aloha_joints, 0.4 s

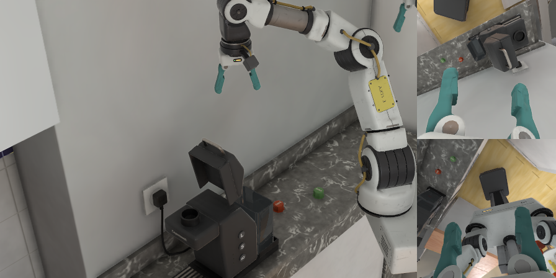R joints 17 26 89 61 151 -115 -121, 339 45 607, 0 0 -100, 0 -100 0, 72. L joints 7 31 -103 72 -147 -111 82, 171 510 578, 0 0 -100, 0 100 0, 72. Torso joints 947. Camera -1199 661 1353, 83 -5 -55, -9 -99 -6
[0.115, 0.549, -1.792, 1.265, -2.563, -1.945, 1.432, 1.00, 0.296, 0.447, 1.551, 1.069, 2.643, -2.010, -2.116, 1.00, 0.947]

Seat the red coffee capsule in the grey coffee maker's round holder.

[0.040, 0.558, -1.827, 1.327, -2.577, -1.910, 1.396, 0.72, 0.292, 0.449, 1.548, 1.064, 2.640, -2.014, -2.118, 1.00, 0.947]
